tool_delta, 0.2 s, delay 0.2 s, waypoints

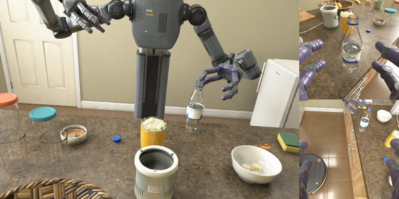R -212 164 1087, 80 57 -17, -11 -14 -98, 151, tips 22 -87 176, 22 87 176, -22 87 176, -22 -87 176. L 285 360 925, -68 34 -65, -69 0 72, 97, tips 22 58 176, 22 -58 176, -22 -58 176, -22 58 176. Camera 530, 3 42 91, 100 -6 0

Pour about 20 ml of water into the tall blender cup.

R500500500 L444509522t500500500i500500500m500500500r500500500
